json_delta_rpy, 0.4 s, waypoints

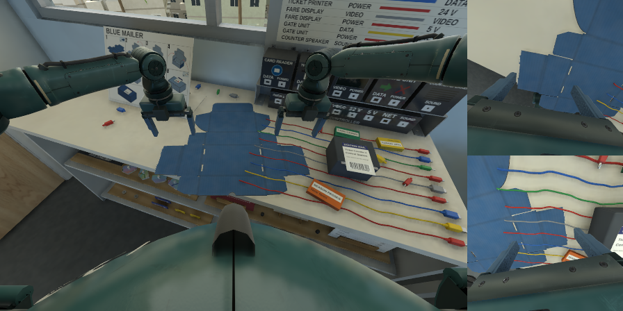R 540 -197 858, -1 4 -100, 0 -100 -4, 110. L 541 188 859, -1 -4 -100, 0 -100 4, 110. Base. Head 0 50. Camera 106 0 1257, 64 0 -77, 0 -100 0

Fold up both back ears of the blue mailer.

{"right": {"position": {"x": 9.3, "y": 4.9, "z": -10.1}, "rotation": {"roll": 0.6, "pitch": 0.0, "yaw": 0.0}, "grip": 0.58}, "left": {"position": {"x": 9.3, "y": -2.6, "z": -9.6}, "rotation": {"roll": -0.5, "pitch": 0.0, "yaw": 0.0}, "grip": 0.59}, "base": {"forward": 0.0, "left": 0.1, "turn_left": 0.0}}
